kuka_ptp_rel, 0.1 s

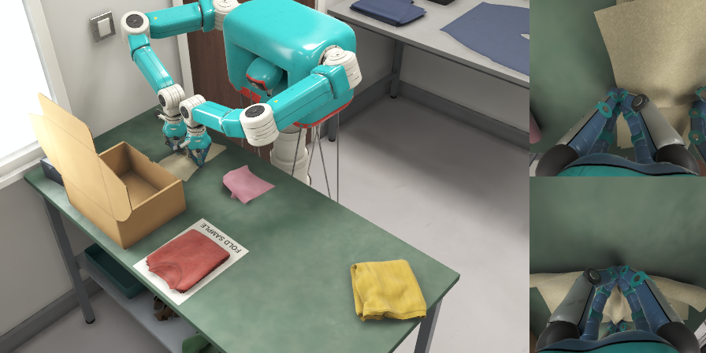R joints 86 43 -97 110 -97 67 123, 395 -138 15, 1 -3 -100, -79 61 -2, 0, tips 0 -5 123, 4 0 125, 0 6 122, -11 0 124. L joints 83 15 -85 89 -99 78 53, 384 -27 16, 1 1 -100, 79 -62 0, 0, tips 0 6 126, 6 0 128, 0 -2 126, -9 0 124. Torso joints 417. Base. Camera 1237 1293 1257, -50 -58 -64, -74 67 -3

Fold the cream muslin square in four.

L: PTP_REL {A1 -0.19, A2 0.56, A3 0.43, A4 0.68, A5 -0.16, A6 -0.66, A7 0.03}
